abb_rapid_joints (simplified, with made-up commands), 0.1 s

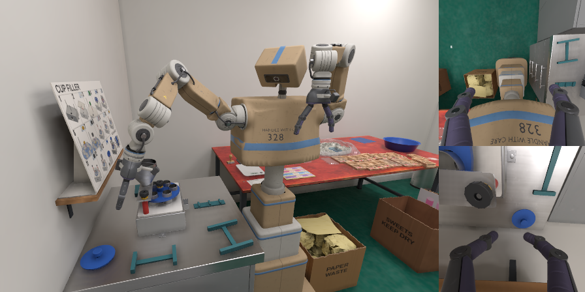R joints -19 133 -23 92 -46 19 105, 279 -700 1038, 0 -35 -94, 100 2 0, 44, tips 0 -32 146, 0 28 147. L joints 163 -13 -121 84 -34 74 -63, 283 -15 1231, 0 0 -100, 0 -100 0, 126, tips 0 75 146, 0 -74 147. Torso joints 531. Base. Camera 941 -549 1409, -92 24 -30, 25 97 0
T_ROB_R: MoveAbsJ [-18.5,133.2,-23.5,92.1,-46.4,18.7,104.8], v10, fine, tool0;
T_ROB_R: g_MoveTo 44.0;
T_ROB_R: Set_thumb [0.0,-32.4,146.1];
T_ROB_R: Set_index [0.0,28.2,146.5];
T_ROB_L: MoveAbsJ [163.0,-12.8,-120.5,83.6,-34.4,73.7,-63.4], v10, fine, tool0;
T_ROB_L: g_MoveTo 126.1;
T_ROB_L: Set_thumb [0.0,74.6,146.0];
T_ROB_L: Set_index [0.0,-74.0,146.6];
Set_torso [531.2];
Set_base [0.0,0.0,0.0];

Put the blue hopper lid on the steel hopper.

T_ROB_R: MoveAbsJ [-27.8,129.3,-19.5,92.5,-41.7,6.0,104.8], v400, fine, tool0;
T_ROB_R: g_MoveTo 36.6;
T_ROB_R: Set_thumb [0.0,-28.4,145.1];
T_ROB_R: Set_index [0.0,23.2,145.5];
Set_base [-0.1,0.0,0.0];
